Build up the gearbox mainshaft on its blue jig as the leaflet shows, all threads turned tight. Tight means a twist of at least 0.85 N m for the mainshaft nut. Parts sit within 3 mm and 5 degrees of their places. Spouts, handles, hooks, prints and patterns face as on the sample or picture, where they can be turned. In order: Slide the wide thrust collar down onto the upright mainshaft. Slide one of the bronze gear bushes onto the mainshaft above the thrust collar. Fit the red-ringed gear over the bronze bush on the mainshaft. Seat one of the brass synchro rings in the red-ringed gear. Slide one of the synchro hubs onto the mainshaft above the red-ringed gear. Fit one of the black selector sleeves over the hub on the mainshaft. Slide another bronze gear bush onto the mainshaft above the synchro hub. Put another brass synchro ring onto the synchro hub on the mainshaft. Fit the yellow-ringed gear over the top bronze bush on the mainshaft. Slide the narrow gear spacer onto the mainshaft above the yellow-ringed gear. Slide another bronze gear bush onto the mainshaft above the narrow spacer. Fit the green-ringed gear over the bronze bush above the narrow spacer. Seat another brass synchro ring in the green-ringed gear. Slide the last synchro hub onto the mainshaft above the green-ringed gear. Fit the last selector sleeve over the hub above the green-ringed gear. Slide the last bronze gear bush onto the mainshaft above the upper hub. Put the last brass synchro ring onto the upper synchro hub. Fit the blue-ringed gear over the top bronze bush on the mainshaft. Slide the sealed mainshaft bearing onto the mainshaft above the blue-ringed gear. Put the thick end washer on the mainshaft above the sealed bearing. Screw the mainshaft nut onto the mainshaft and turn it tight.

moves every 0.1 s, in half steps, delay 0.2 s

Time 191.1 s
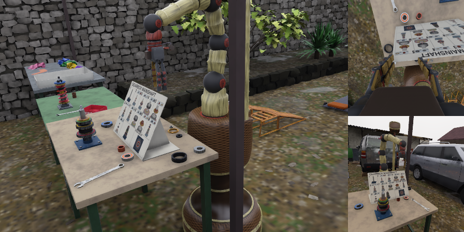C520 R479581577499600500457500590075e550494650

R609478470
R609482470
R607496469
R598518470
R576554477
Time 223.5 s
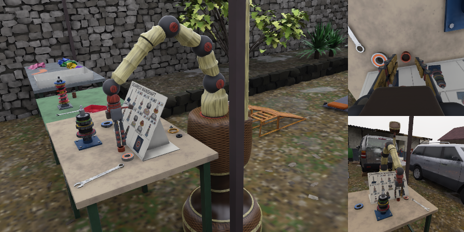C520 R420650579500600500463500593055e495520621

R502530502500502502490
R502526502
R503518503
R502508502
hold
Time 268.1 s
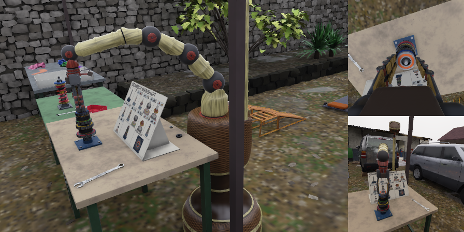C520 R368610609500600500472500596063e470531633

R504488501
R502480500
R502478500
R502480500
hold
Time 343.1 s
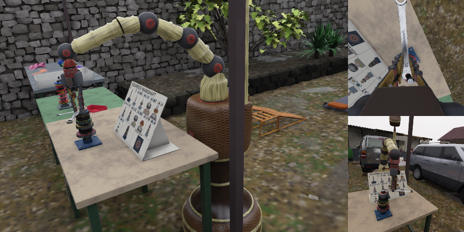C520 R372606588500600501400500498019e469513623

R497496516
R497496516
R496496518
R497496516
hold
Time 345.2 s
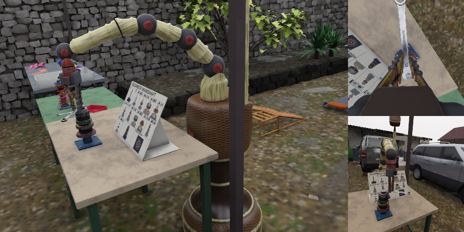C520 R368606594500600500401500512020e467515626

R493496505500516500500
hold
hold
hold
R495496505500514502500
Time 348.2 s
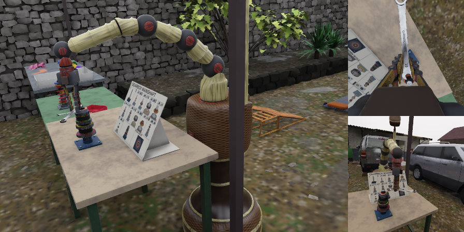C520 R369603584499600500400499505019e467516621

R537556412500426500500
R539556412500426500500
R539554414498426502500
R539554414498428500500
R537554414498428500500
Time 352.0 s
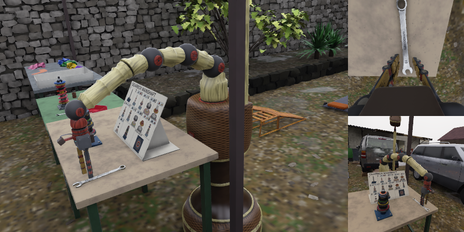C520 R398651513499600500553500415040e473550581

R502430502500500500540
R502460502500500498540
R500480502500500500540
R501494504500500500540
R503496505500500500540
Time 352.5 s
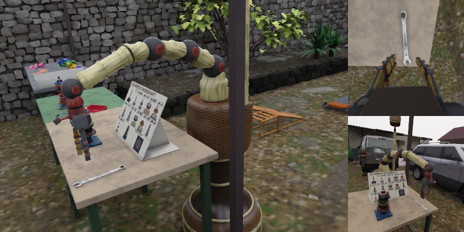C520 R398631513499600500553500415066e475540583

R503494505500500500540
R502494502500500500540
R502496502
hold
hold
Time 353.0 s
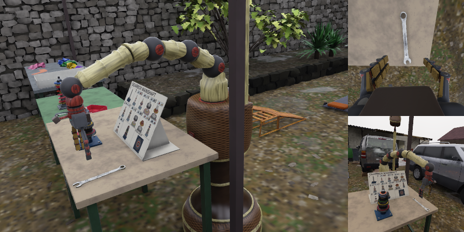C520 R398631513499600500553501415110e475540583

hold
hold
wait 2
R501496506
hold
hold
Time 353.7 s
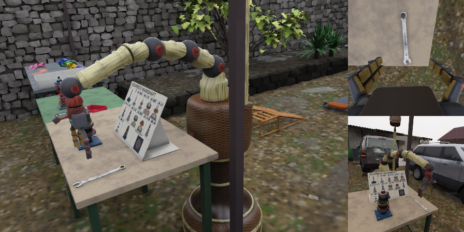C520 R398631513499600500553501415132e475540583

R503494505
hold
hold
hold
hold
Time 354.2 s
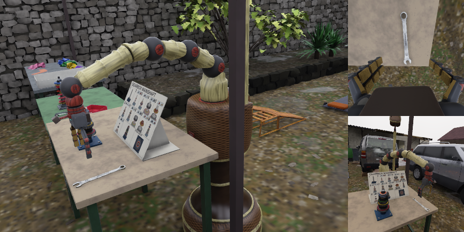C520 R398631513499600500553501415132e475540583

hold
hold
hold
hold
hold
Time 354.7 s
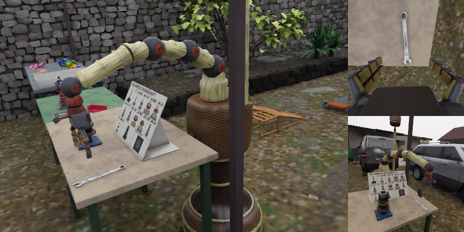C520 R398631513499600500553501415132e475540583

hold
hold
hold
hold
hold
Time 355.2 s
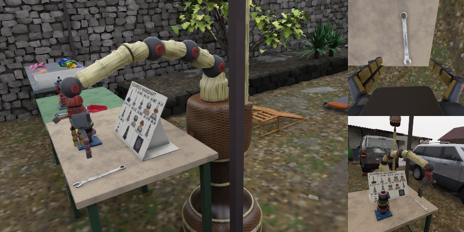C520 R398631513499600500553501415132e475540583

done
